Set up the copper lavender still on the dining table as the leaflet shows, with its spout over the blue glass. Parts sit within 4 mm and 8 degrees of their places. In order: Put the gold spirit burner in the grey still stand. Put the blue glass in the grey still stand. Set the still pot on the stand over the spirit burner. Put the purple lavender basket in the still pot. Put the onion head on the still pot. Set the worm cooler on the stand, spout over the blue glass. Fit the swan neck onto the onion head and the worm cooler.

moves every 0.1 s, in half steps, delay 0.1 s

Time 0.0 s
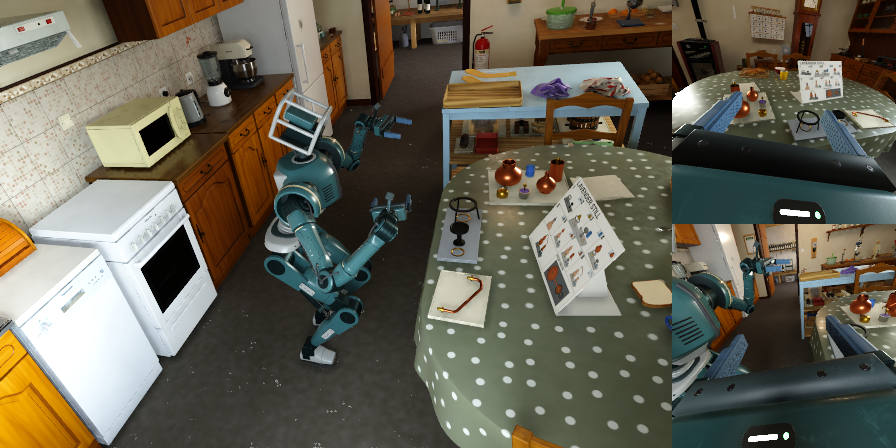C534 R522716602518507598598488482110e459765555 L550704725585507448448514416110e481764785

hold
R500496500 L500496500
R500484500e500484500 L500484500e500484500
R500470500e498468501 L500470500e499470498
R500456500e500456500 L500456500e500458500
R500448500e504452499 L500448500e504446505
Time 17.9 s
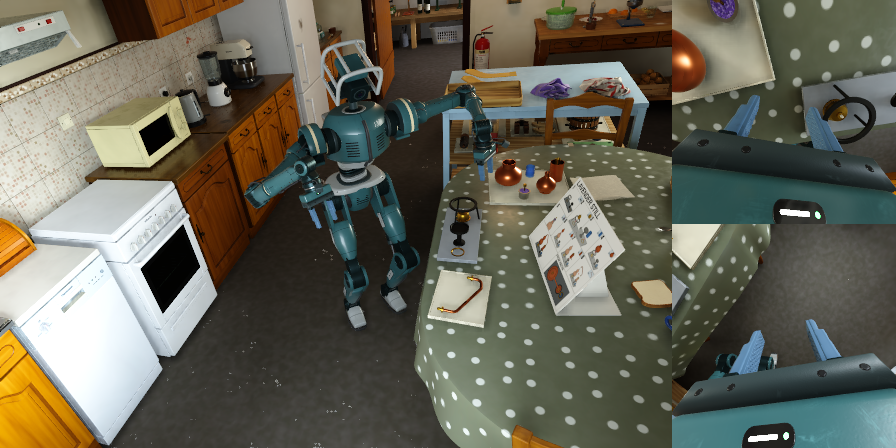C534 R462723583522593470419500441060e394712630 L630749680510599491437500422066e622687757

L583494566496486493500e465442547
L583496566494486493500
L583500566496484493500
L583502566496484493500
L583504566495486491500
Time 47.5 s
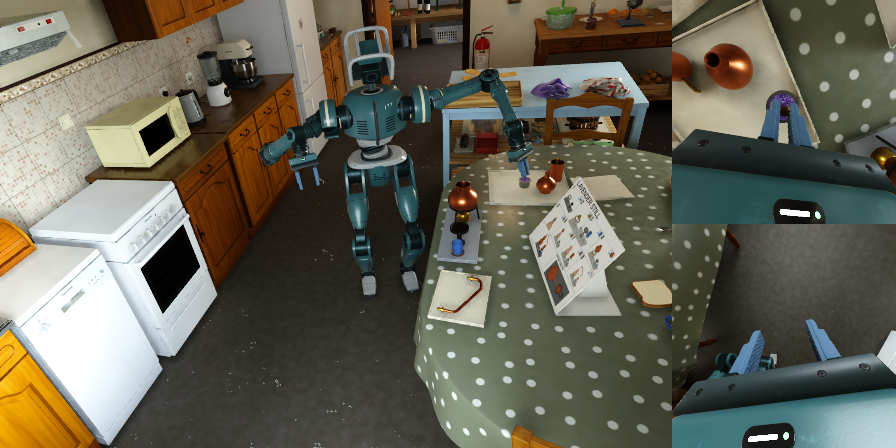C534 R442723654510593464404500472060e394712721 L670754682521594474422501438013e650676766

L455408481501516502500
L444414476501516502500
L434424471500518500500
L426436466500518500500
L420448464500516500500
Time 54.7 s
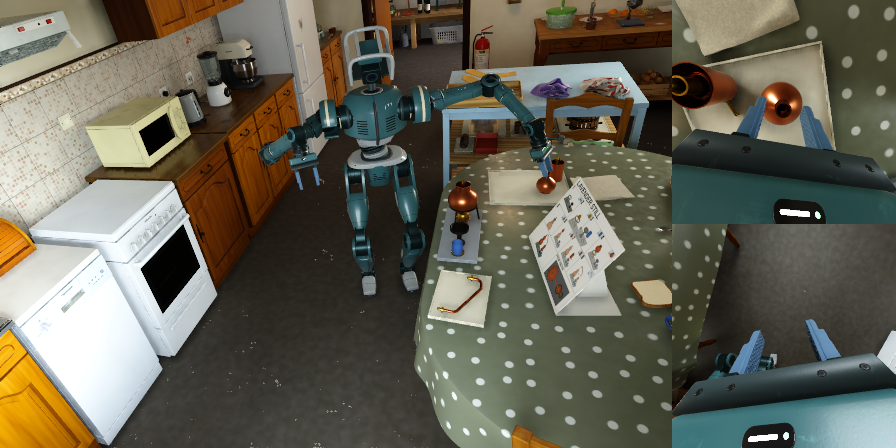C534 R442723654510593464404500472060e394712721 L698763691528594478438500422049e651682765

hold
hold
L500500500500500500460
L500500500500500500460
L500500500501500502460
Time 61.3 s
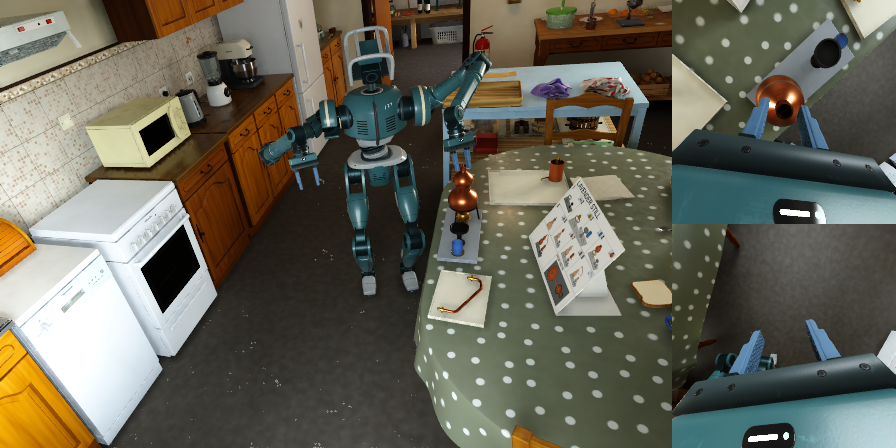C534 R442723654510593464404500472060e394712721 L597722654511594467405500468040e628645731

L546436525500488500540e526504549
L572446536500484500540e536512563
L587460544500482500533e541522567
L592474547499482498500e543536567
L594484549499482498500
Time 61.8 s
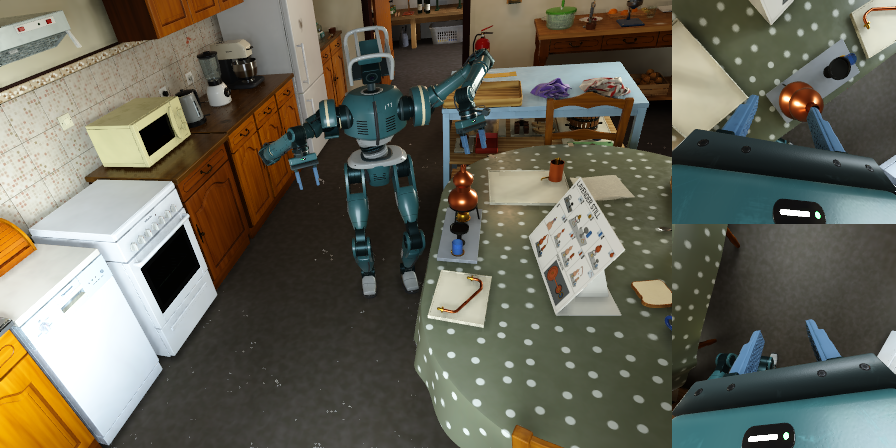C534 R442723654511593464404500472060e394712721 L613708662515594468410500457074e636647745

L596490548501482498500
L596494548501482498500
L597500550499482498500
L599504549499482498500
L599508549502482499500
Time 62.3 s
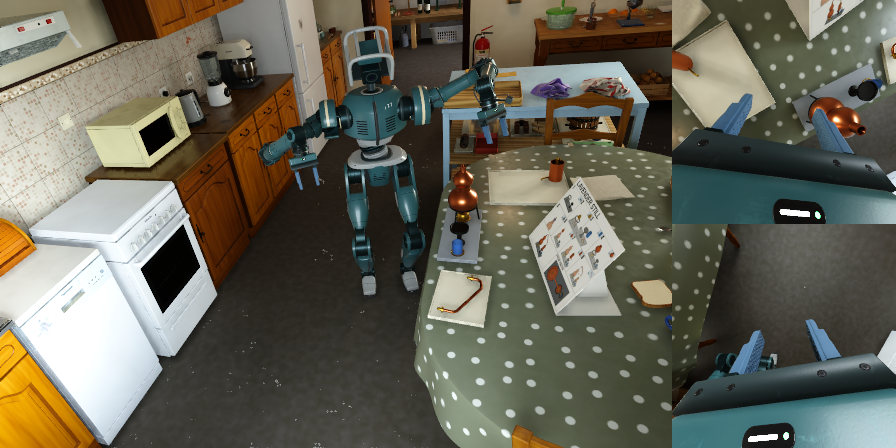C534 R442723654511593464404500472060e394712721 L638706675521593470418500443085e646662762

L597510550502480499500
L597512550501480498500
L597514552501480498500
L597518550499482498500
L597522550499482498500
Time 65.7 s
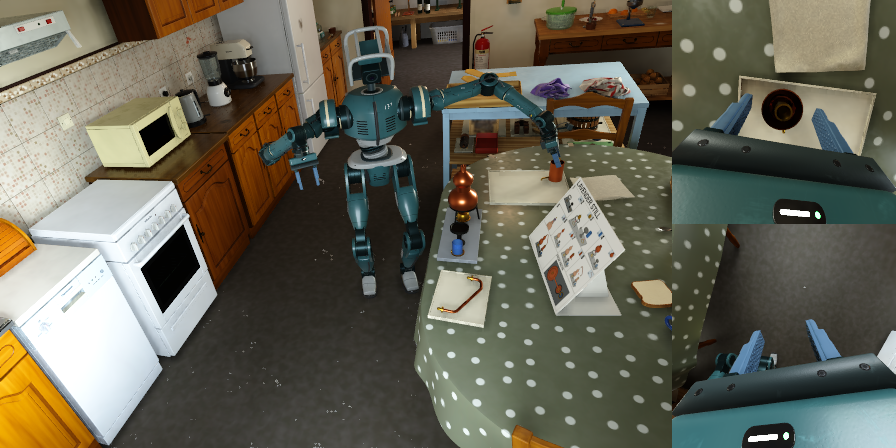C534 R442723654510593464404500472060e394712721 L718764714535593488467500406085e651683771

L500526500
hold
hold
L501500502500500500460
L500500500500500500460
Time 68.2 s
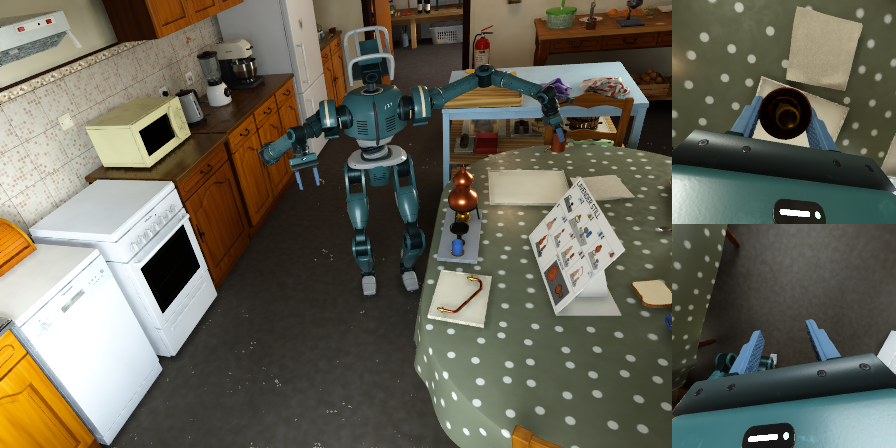C534 R442723654510593464404500472060e394712721 L718733720537593497491500400057e648673778

L503408562500466500500
L505416569500468500500
L505422579500468500500
L505428586500468500500
L505438592500468500500
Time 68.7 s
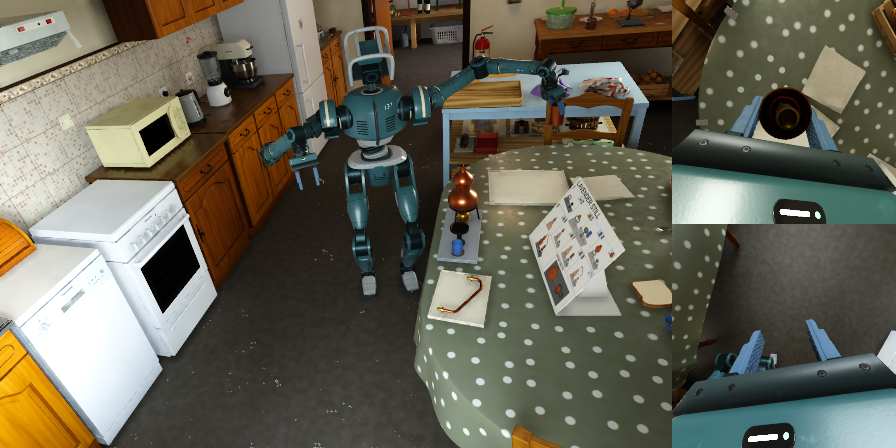C534 R442723654510593464404500472060e394712721 L719709737536593508522500402057e643665783

L504446598500468500500
L505456602500468500500
L505464607502468499500e485492527
L505474609502468499500
L506480610500468500500
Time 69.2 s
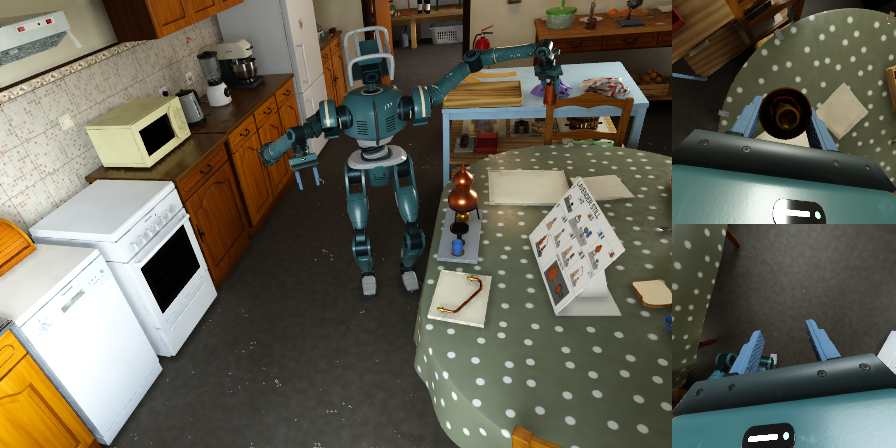C534 R442723654510593464404500472060e394712721 L720695764532593518549500413057e638659790

L505488607500472500500
L505496600502478499500
L504506582502488499500
L503510557
L502508529
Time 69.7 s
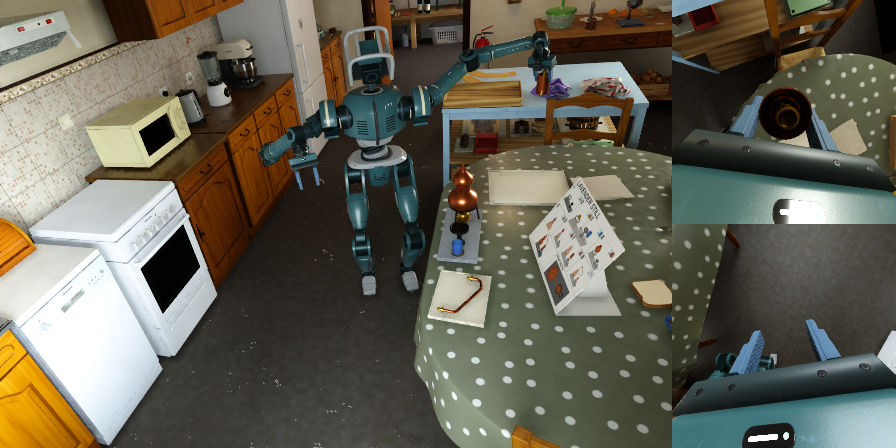C534 R442723654510593464404500472060e394712721 L721694791527593525567500426057e635660796

hold
hold
hold
hold
B502499500
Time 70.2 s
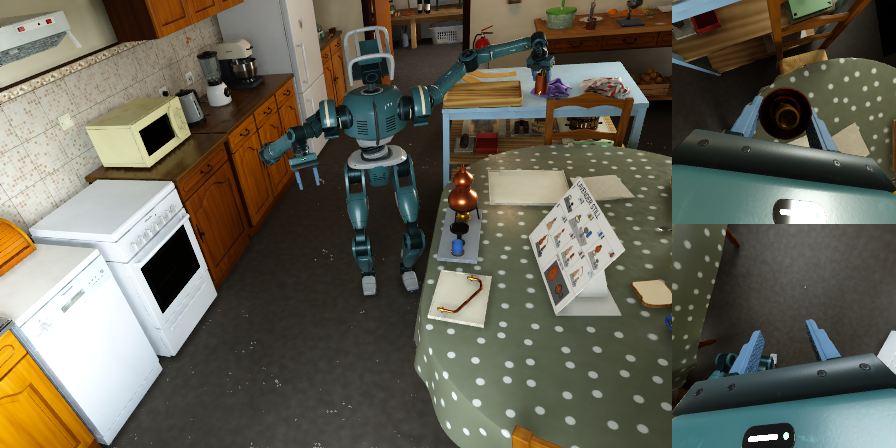C534 R442723654510593464404500472060e394712721 L722695794527593525567500426057e635660798

B505497501
B508494501
B510492502
B513490502
B517487503
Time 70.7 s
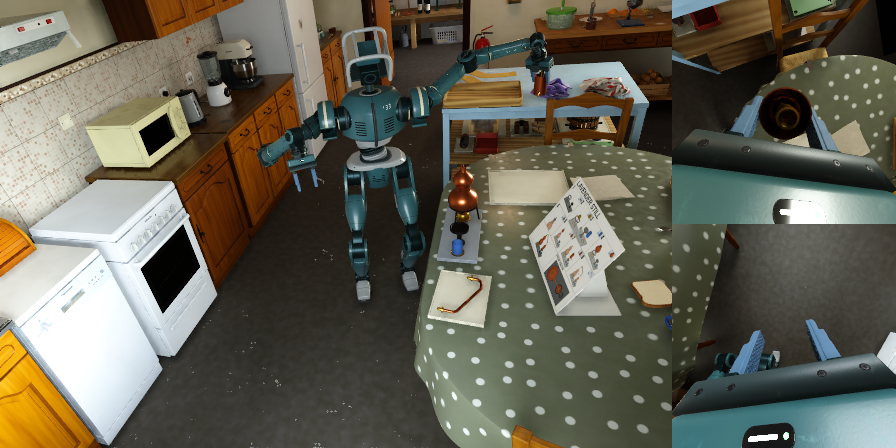C534 R440723650511593464404500472060e392712718 L719695792527593525568500426057e633660795

B520485503
L498496499 B523483503
B525481504
B528479504
B531478505
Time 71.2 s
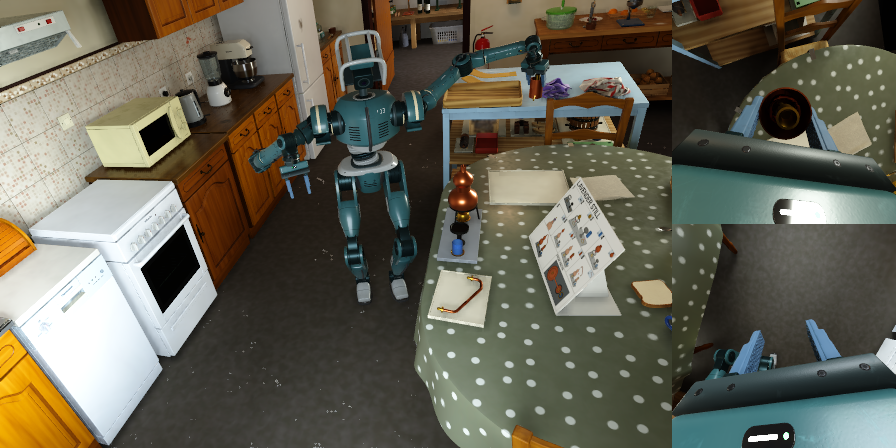C534 R433723637511593464404500471060e385712705 L710695782527593525569500427057e625660785

B533476505
B535474505
B538472506
B540470506
B542468506
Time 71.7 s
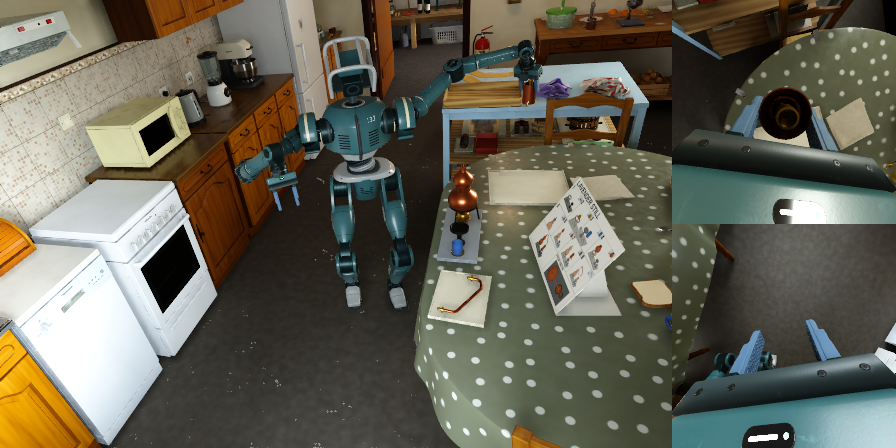C534 R423723615512593464405500469060e374712684 L697695767526593526570500429057e612660768

B544467507
B546467507
B548465507
B549464507
B550463508
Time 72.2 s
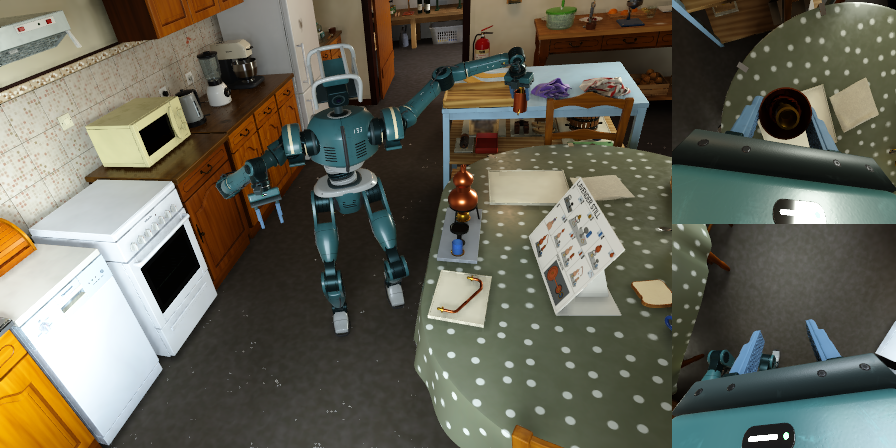C534 R410723588513593465406500466060e359712655 L680695745526593527572500430057e595660746

B551462508
B553461508
B554461508
B554460508
B554460508
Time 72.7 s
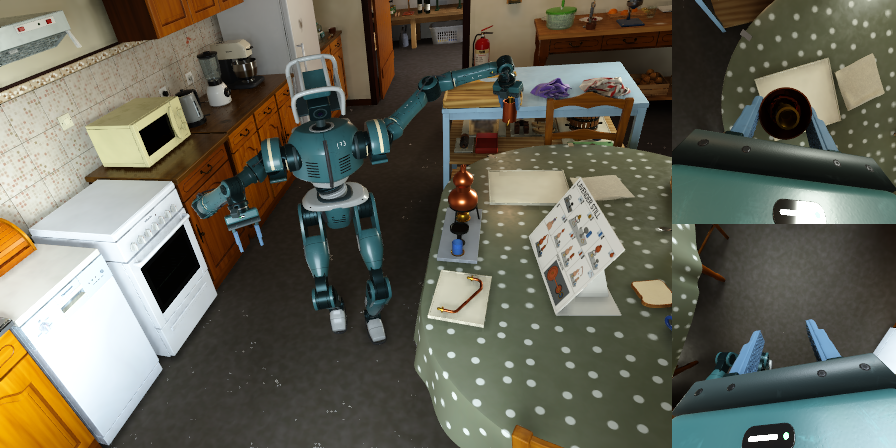C534 R396723555514593465407500463060e343712621 L661695721525593527574500433057e576660719

B554460509
B555460509
B555459508
B555459508
B555460508
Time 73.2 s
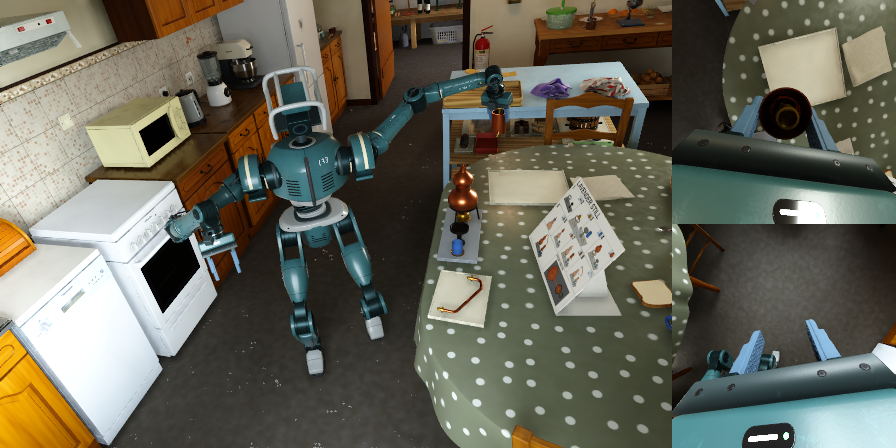C534 R382723521515593465408500461060e328712586 L642695695524593528576500435057e557660691

B554461508
B553461508
B552461508
B551462508
B550464508
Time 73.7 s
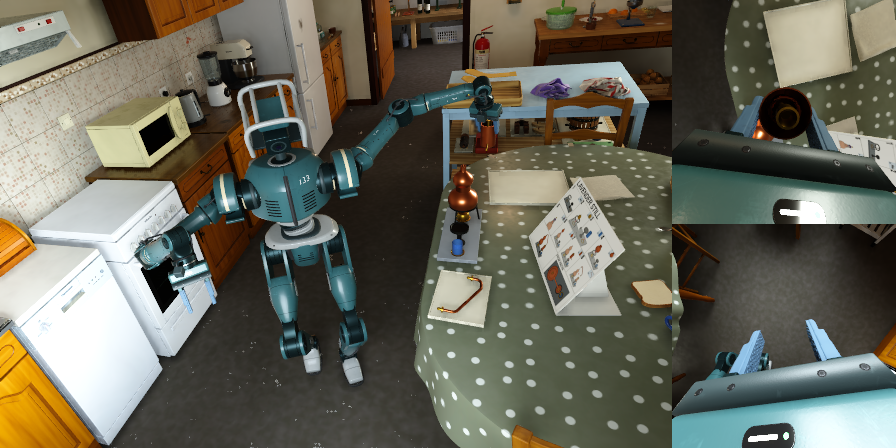C534 R369723488516593466409500458060e313712550 L624695670523593529578500437057e540660662

B548465508
B546466507
B545466506
B543468506
B541470506
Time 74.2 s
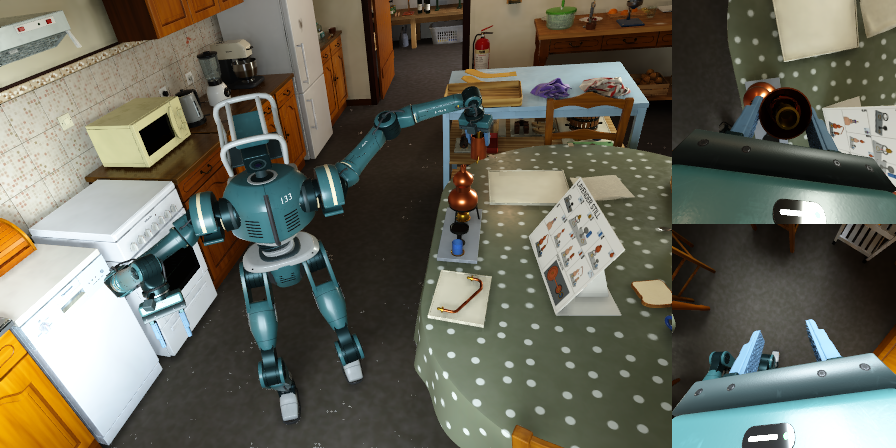C534 R360723458517593466410500455060e301712518 L609695646522593530580500439057e525660636

B539471506
B537473506
B534475506
B532477505
B529478504
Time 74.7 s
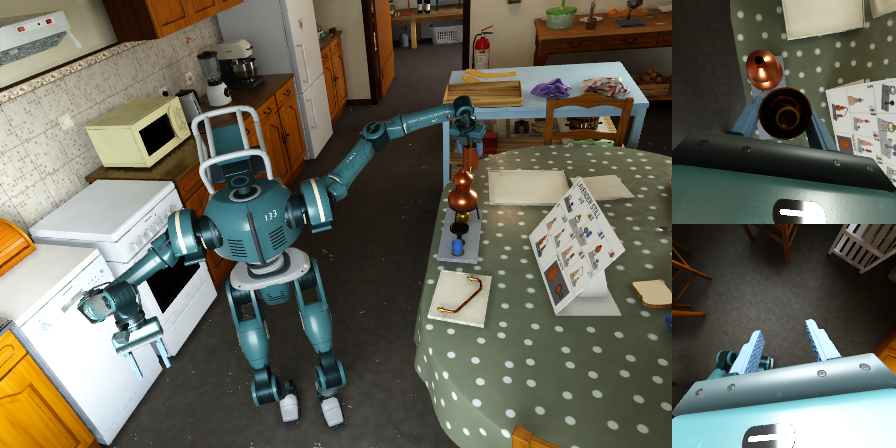C534 R353723434518593467412500453060e293712492 L598695628522593530581500441057e513660615

B527480504
B523482504
B521485503
B518487502
B515489502
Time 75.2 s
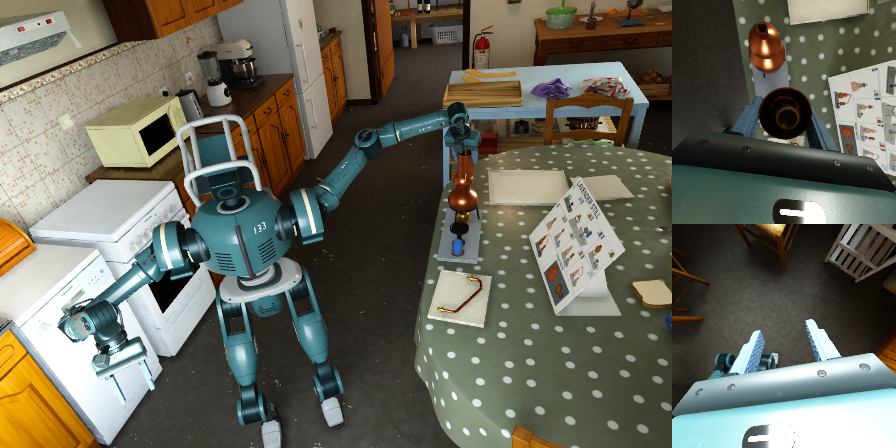C534 R348723418518593467412500452060e287712475 L591695616521593530582500442057e506660601

B511491502
B508493502
B506496501
hold
hold
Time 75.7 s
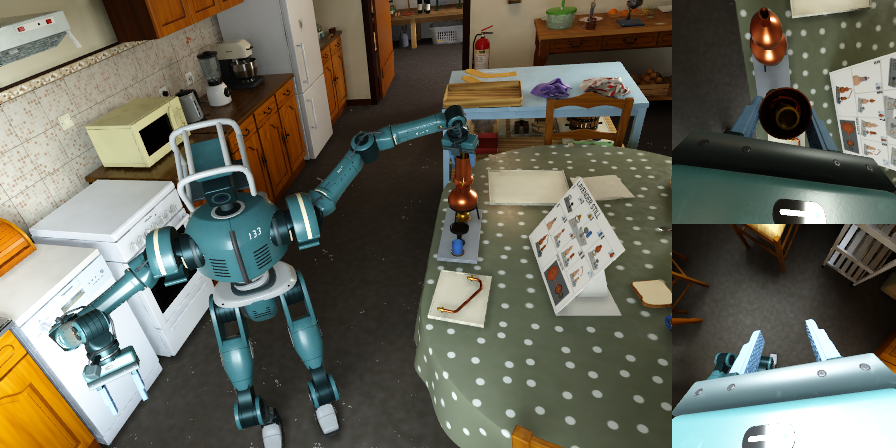C534 R346723412518593467412500452060e285712467 L588695611521593530582500443057e503660595

hold
hold
hold
L496520499
L492546502
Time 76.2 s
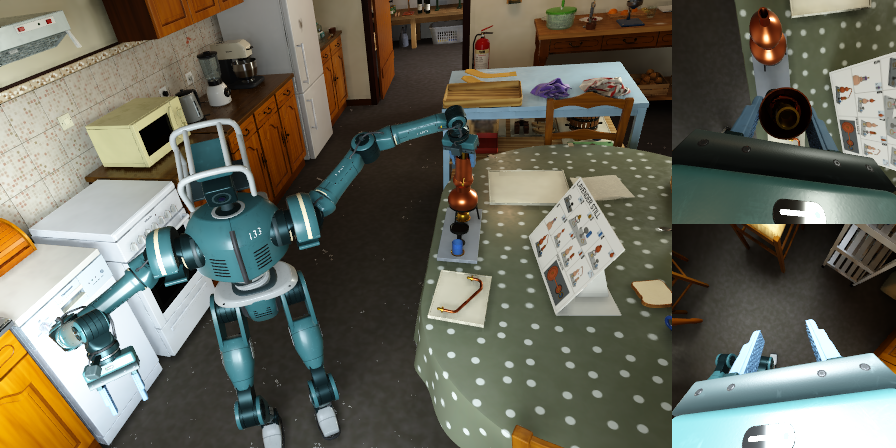C534 R346723412518593467412500452060e285712467 L588695611521593530582500443057e503660595

L490570503
L490582501
L490588501
L492590500
L494590500
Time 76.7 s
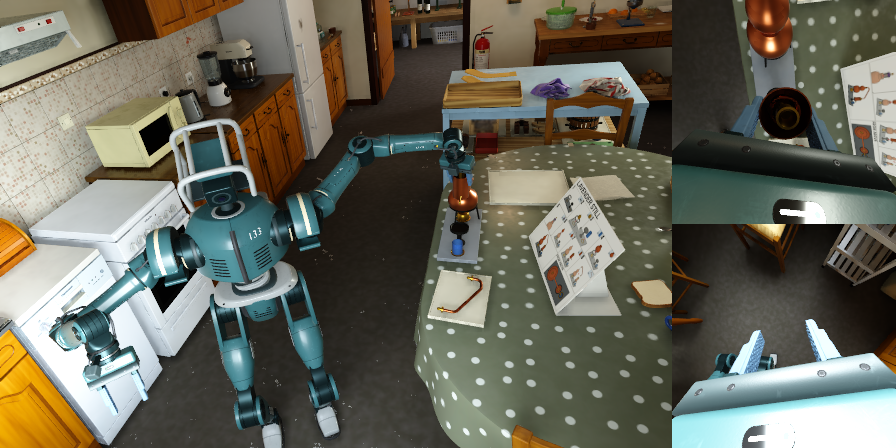C534 R346723412518593467412500452060e285712467 L586716611521593531582500443057e499666602

L496590499e498536515
L496588499
L498582499
L498566501
L498548501
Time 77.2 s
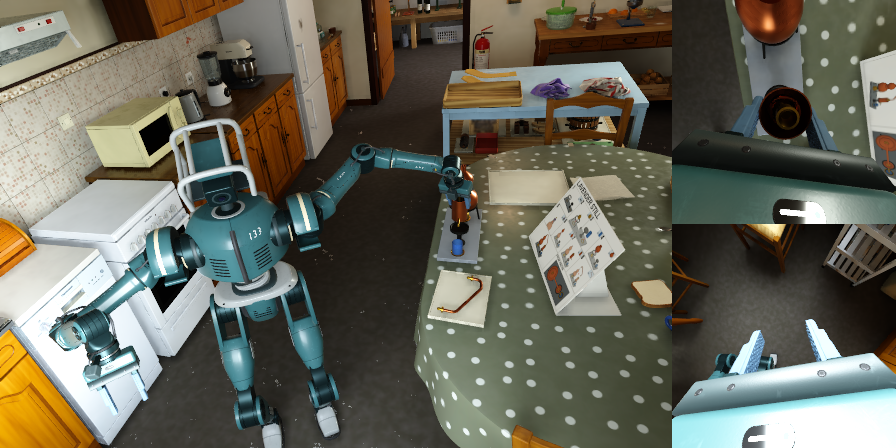C534 R346723412518593467412500452060e285712467 L585740611521593531582500443057e500675605

L498524501
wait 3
L500498500
hold
hold
L500498500
hold
hold
L501508504499500498500
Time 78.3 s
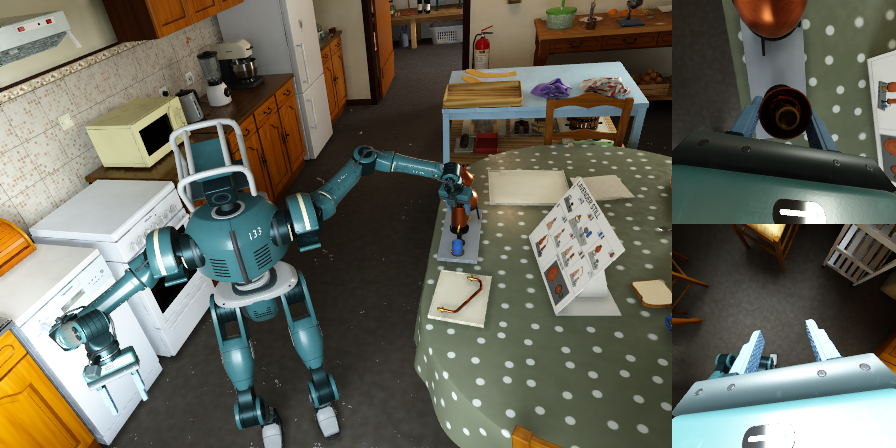C534 R346723412518593467412500452060e285712467 L585744612521593531582500443057e500677605

L504518505
L503524503
L502522499
L500516500
L498512501
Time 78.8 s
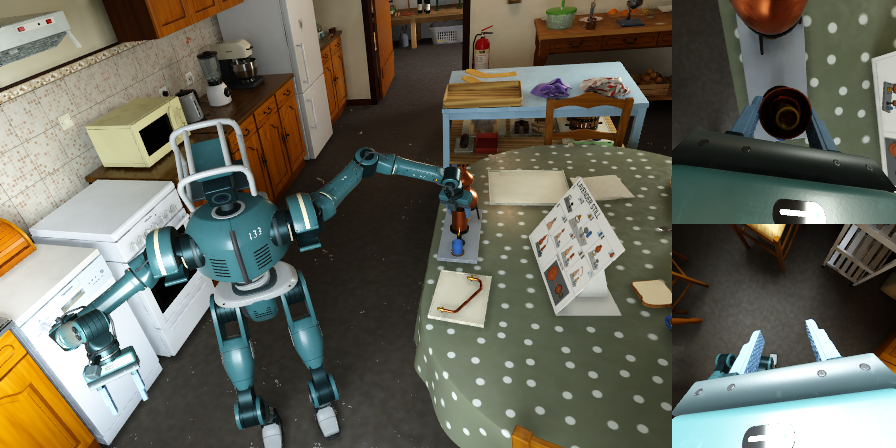C534 R346723412518593467412500452060e285712467 L586750612522593530582499443057e501679605

L498506501
hold
L500502500498500501500
hold
hold
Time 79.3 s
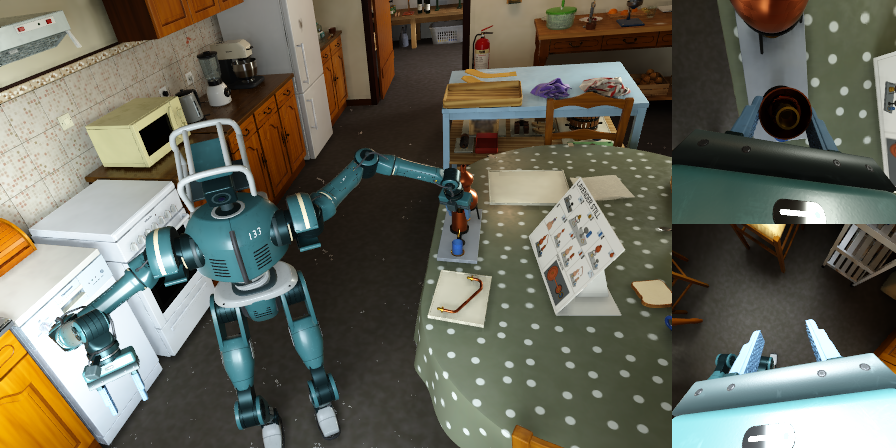C534 R346723412518593467412500452060e285712467 L585751613522593530582499443057e501679605

L499504498500500500519
hold
hold
hold
hold
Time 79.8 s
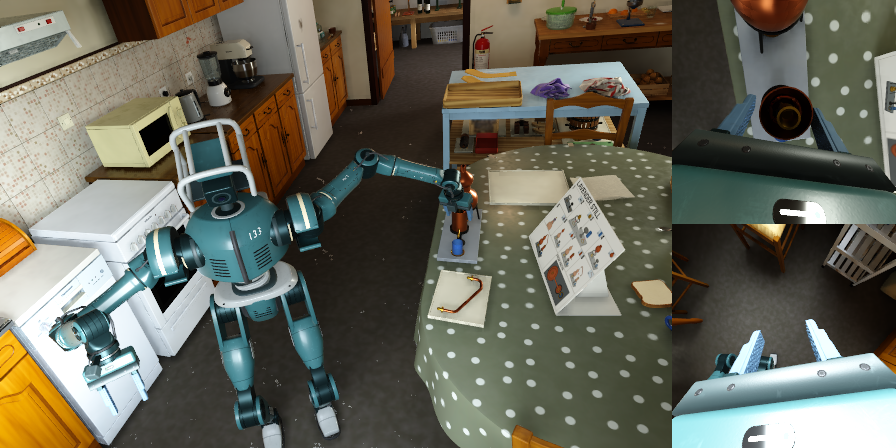C534 R346723412518593467412500452060e285712467 L585751612522593530582499443076e502679605

hold
L501496502e497504503
L501472502e493496504
L500446500e492482502
L499424490498500501500e492472500
L499416475497502503460e493470496
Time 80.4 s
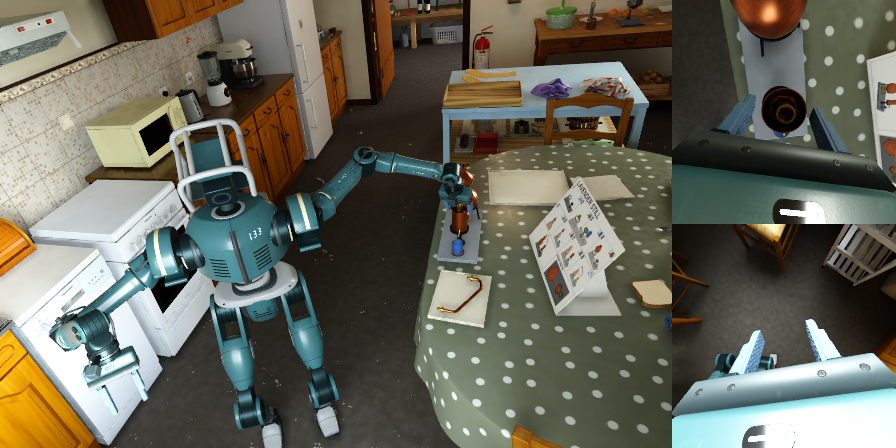C534 R346723412518593467412500452060e285712467 L585743612522593530582499443076e500678605

L498432447495504504460
L496458418491506507460
L496480402491508507461
L496492395491508507500
L496500395492506508500e527504476
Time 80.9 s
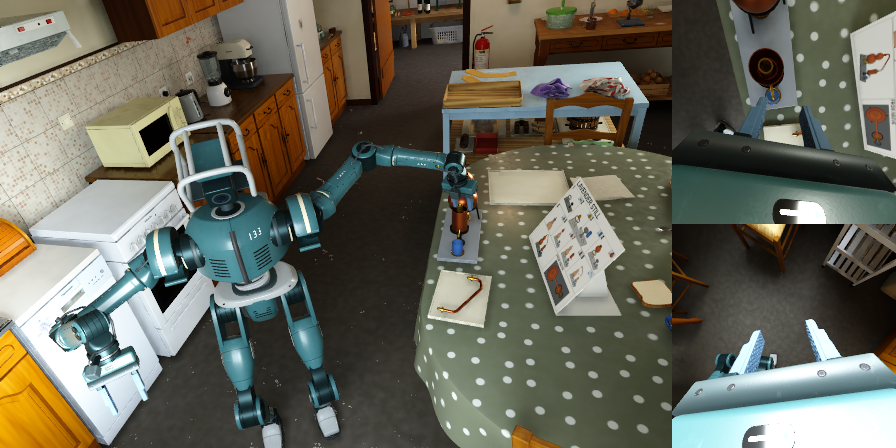C534 R346723412518593467412500452060e285712467 L585730593519595523579499439041e501672602

L496508395490506509500e530514475
L496518397490506507500e530512473
L495524400491506507500e531516471
L496530402491508507500
L496540404490508509500
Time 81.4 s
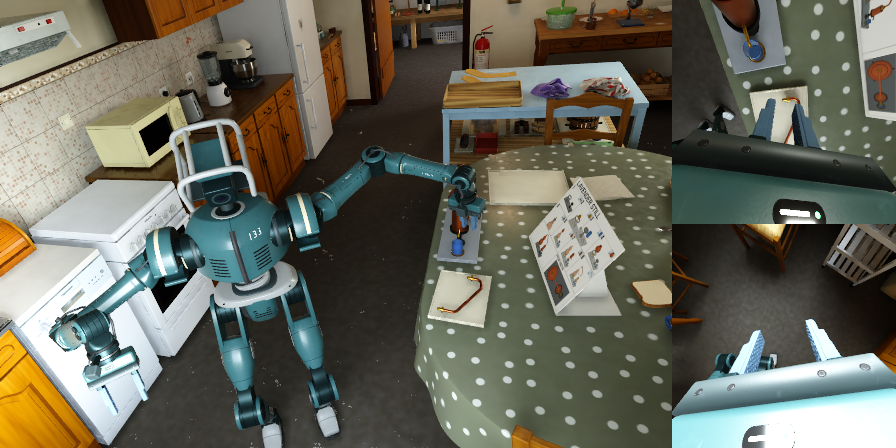C534 R346723412518593467412500452060e285712467 L583734566514598514575499434025e509674595

L494550410492506508500
L495560416491506507500
L496570426491508507500
L497578437492508508500
L497588451492506508500
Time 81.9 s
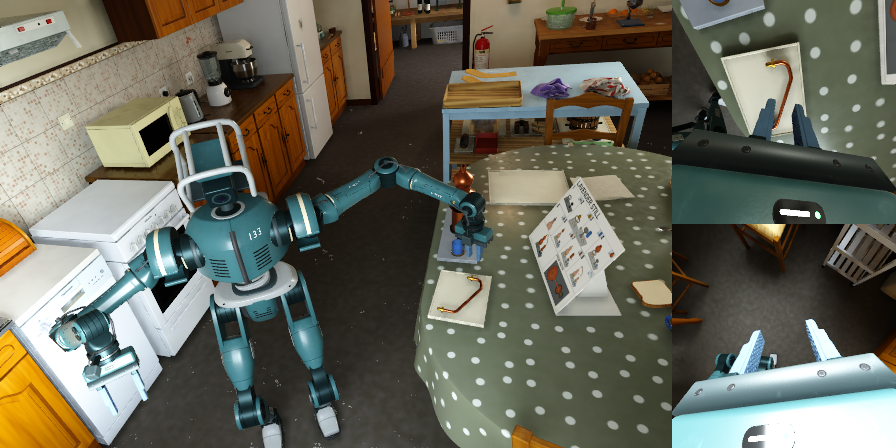C534 R346723412518593467412500452060e285712467 L582750543507600506571499429025e518680585

L497590466492506508500
L497580480493506506500
L497562490495504504500
L499534498497502503500
hold
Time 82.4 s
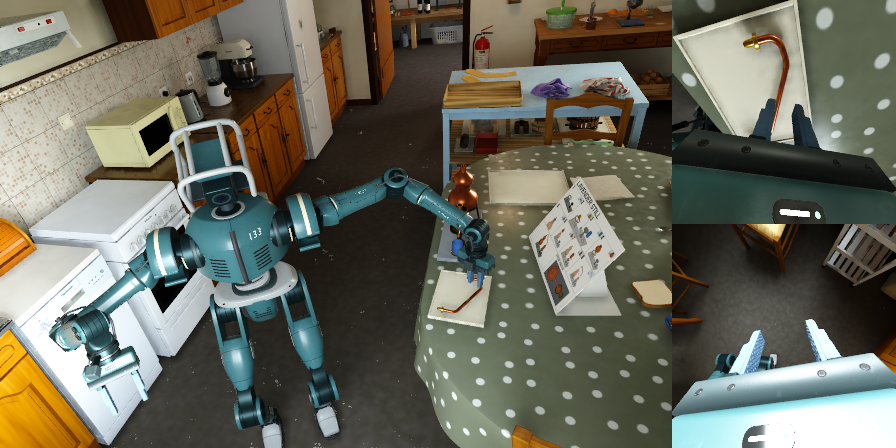C534 R346723412518593467412500452060e285712467 L582770536501600500567499426025e524687576

hold
hold
L494518500
L488540501
L489554499
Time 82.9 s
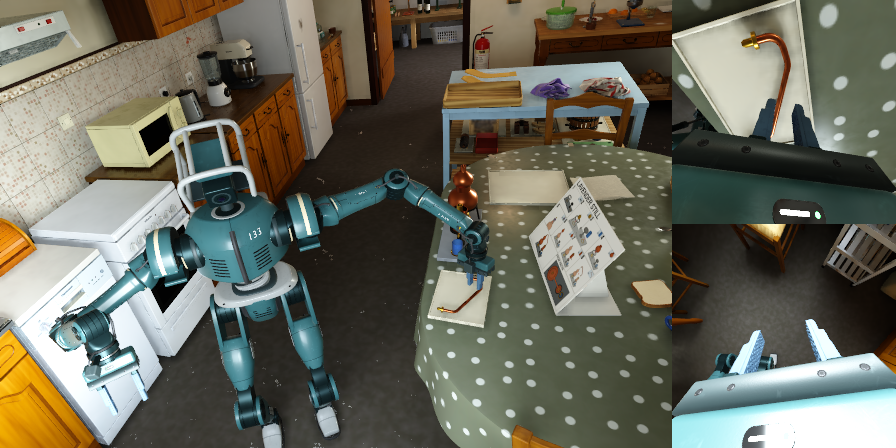C534 R346723412518593467412500452060e285712467 L581773536500600499567499426025e524687575

L494554500499500498500
L498546501
L499534502
L501518502
L500506500
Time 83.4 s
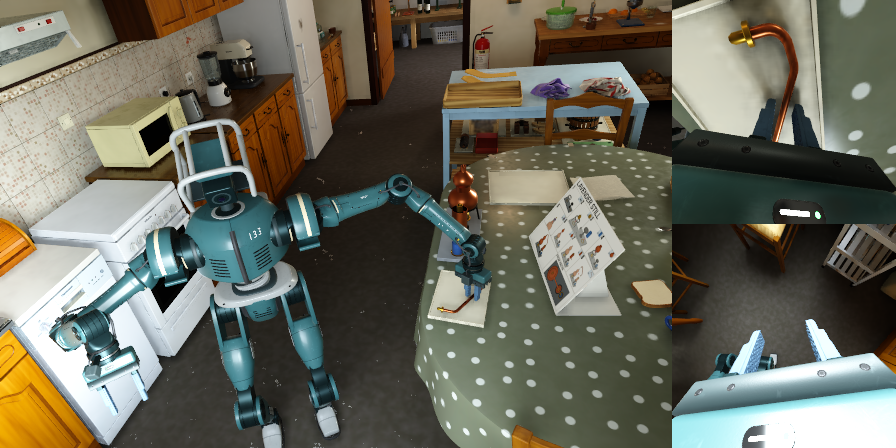C534 R346723412518593467412500452060e285712467 L580785537501600499567499426025e526690572

hold
L500500500498500501475
hold
L500500500500500500500
hold
hold
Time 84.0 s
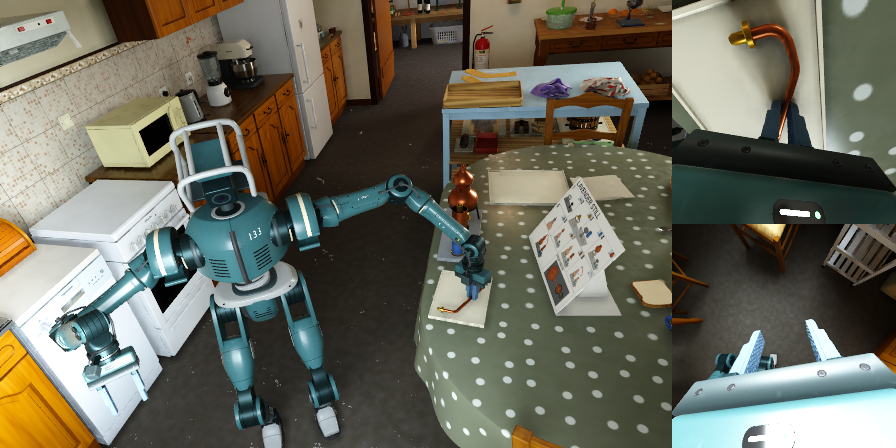C534 R346723412518593467412500452060e285712467 L580785537501600499567498426010e526690571

hold
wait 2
L500476500
L500448500e488488530
L501420504499500496500
L504404505496500493500
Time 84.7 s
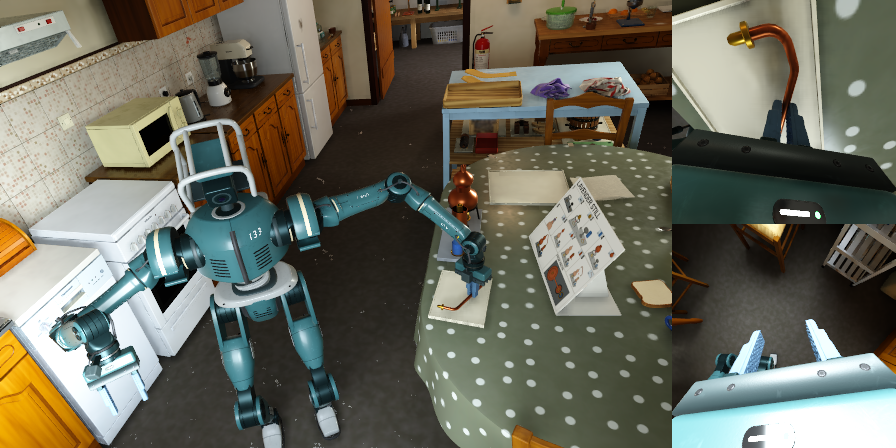C534 R347723412518593467412500452060e285712467 L580780536501600499567498426009e525689574

L507400510493500481500
L508406514490500470500
L508410523488500464500
L510412530486500464500e444466567
L511416539486500464500e438474567
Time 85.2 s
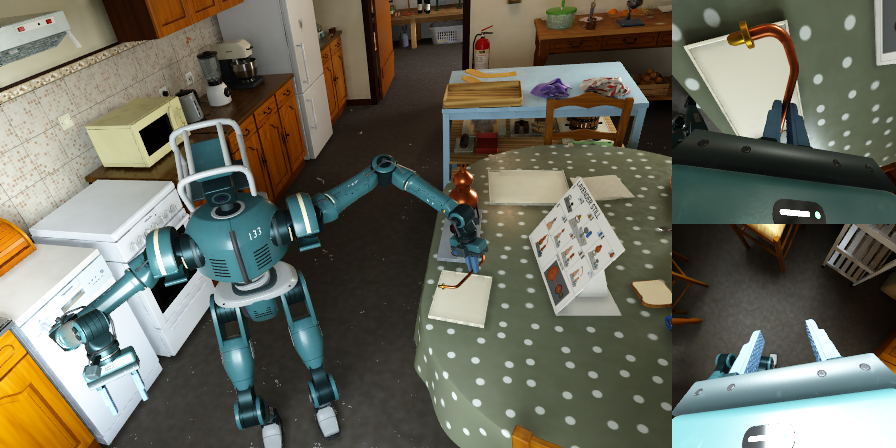C534 R346723412518593467412500452060e285712467 L581755540522597492565479427009e514678590

L510420545486500464500e433478564
L510424551488500464500e431482559
L510428557488498466500e428490555
L510434566486498464500
L510442566487500466500
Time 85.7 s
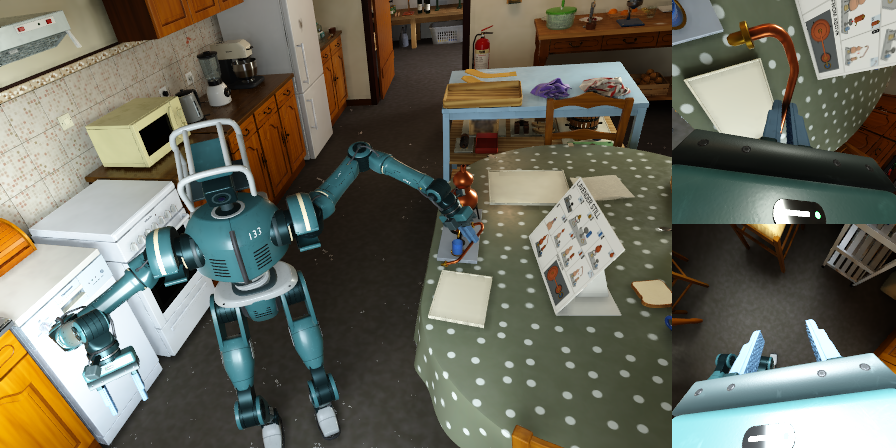C534 R346723412518593467412500452060e285712467 L584733553553583482553451431009e496673607

L507462548491500475500
L505482526496500487500
L504490513498500492500
L502490514498500494500e488514510
L500490515498500494500e487522512
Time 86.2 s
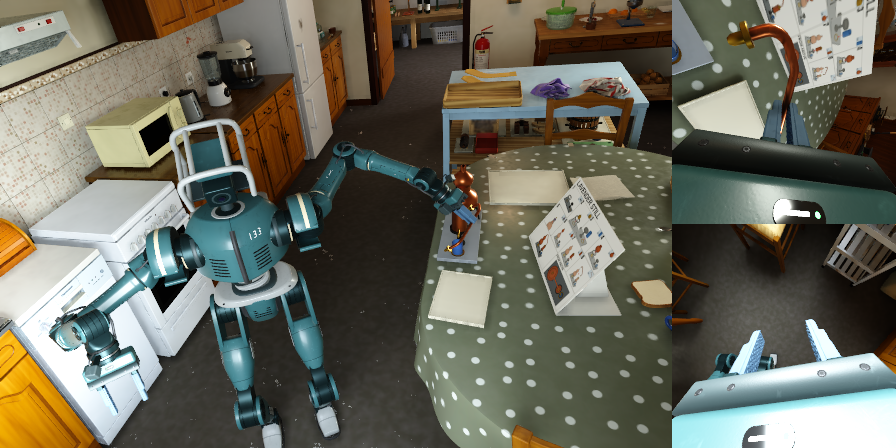C534 R346723412518593467412500452060e285712467 L586724564568570476542437435009e484675614

L501492510498500494500e492558515
L503490510498502494500e496612516
L504490513498500492500e501656504
L502490516498500492500e502644491
L501490512496500493500e507610479
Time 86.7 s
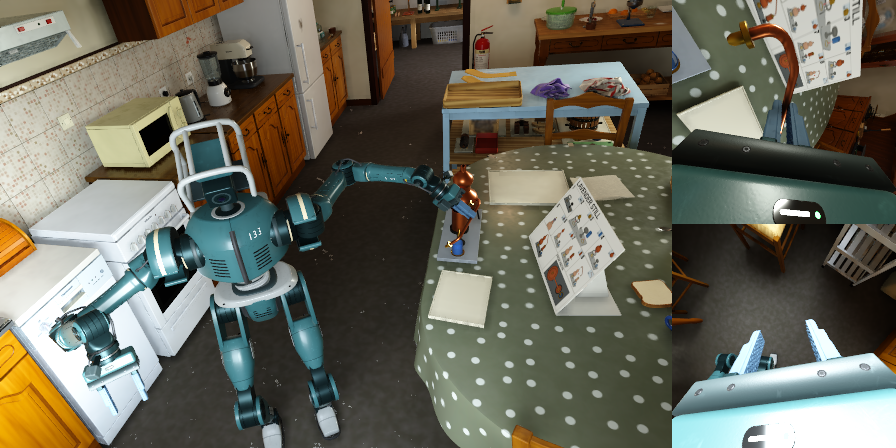C534 R346723412518593467412500452060e285712467 L586721568572565475538433436009e482697618

L502490514496498493500e509594473
L504486522497498490500e511612456
L505482532496500487500e518620437
L506482536494500485500e517604433
L506482536493500483500e514576440
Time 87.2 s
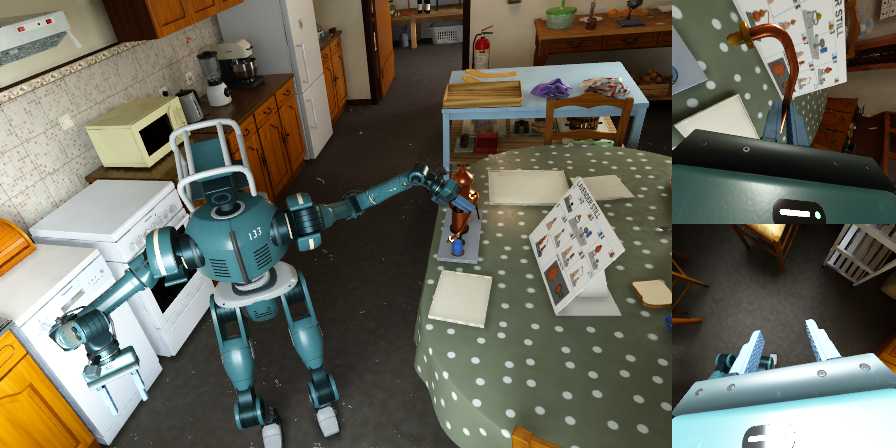C534 R346723412518593467412500452060e285712467 L587718574577558473532428438009e484728608

L505476546492500479500e514566438
L507470569490500472500e515560434
L508470583488498466500e513546442
L508472589488498464500e506530461
L506474590488498464500e502516479
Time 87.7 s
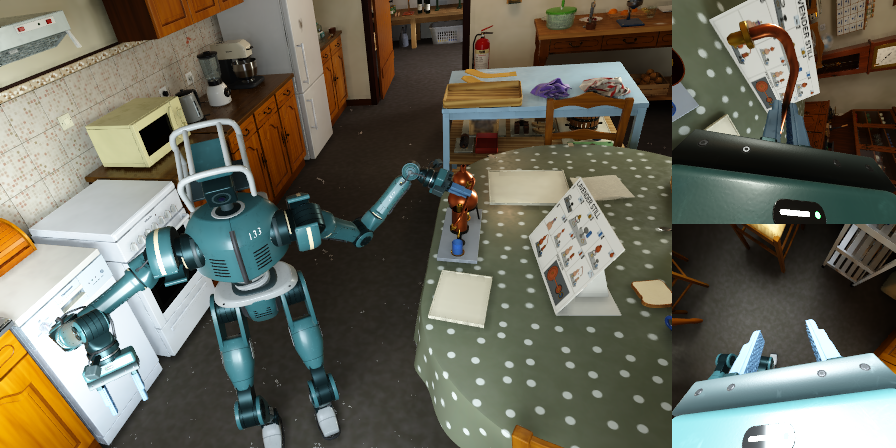C534 R346723412518593467412500452060e285712467 L588712589588536469515418445009e488745591

L505476592487500462500e505506488
L505480592487500462500e510498493
L505484592488498464500e515492496
L505488592489498468500
L504496596491498475500
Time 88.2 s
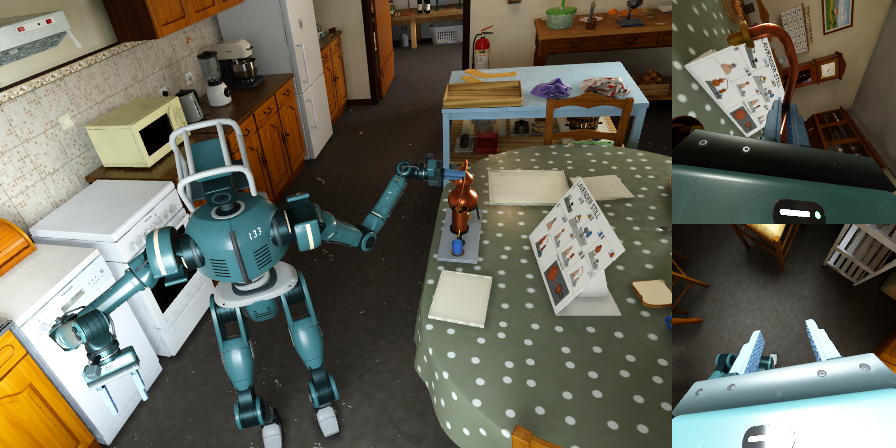C534 R346723412518593467412500452060e285712467 L589706614594501467485412455009e491746588

L503504584494498487500e528462517
L502516560499500496500e524468512
L503518532e511480509
L500510515
L499500504
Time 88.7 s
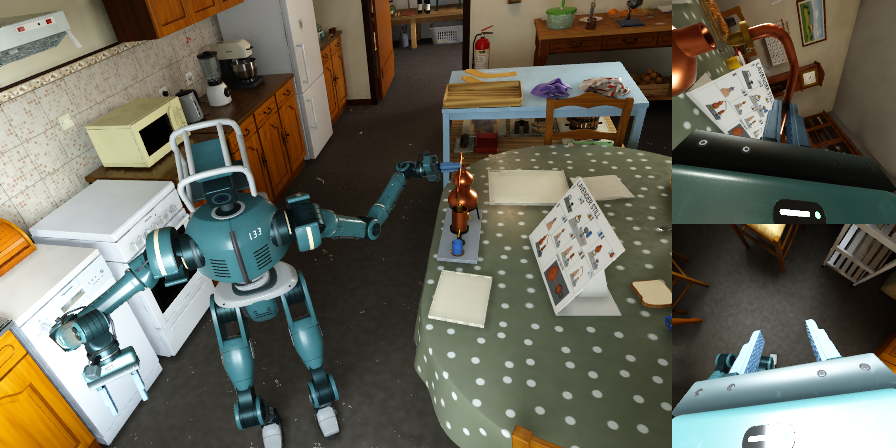C534 R346723412518593467412500452060e285712467 L590708632594488467475413459009e496738592

hold
hold
L509506502498500501500
L516512504496500501500
L513518503
